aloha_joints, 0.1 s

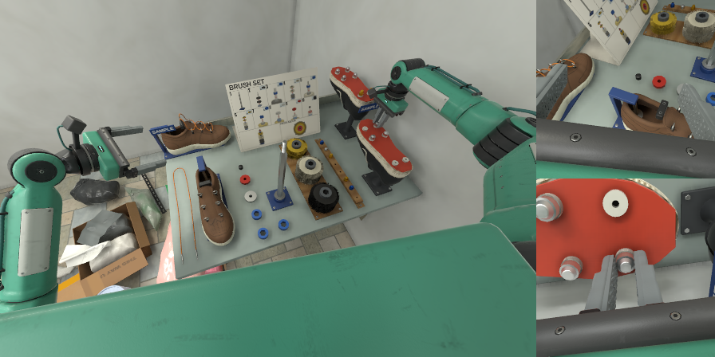R joints 67 52 -70 56 77 -83 82, 684 -564 194, 1 0 -100, 98 17 1, 18. L joints 10 35 2 124 74 -70 137, 550 231 353, 55 -71 -44, -83 -47 -29, 110. Torso joints 787. Base. Camera 125 -14 765, 54 -10 -83, -18 -98 0
[0.181, 0.609, 0.035, 2.167, 1.284, -1.221, 2.385, 1.00, 1.169, 0.914, -1.222, 0.977, 1.353, -1.446, 1.430, 0.16, 0.787, 0.000, 0.000, 0.000]

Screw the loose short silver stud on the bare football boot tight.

[0.182, 0.610, 0.035, 2.168, 1.284, -1.221, 2.385, 1.00, 1.147, 0.914, -1.180, 0.985, 1.330, -1.451, 1.911, 0.00, 0.786, 0.000, 0.000, 0.000]
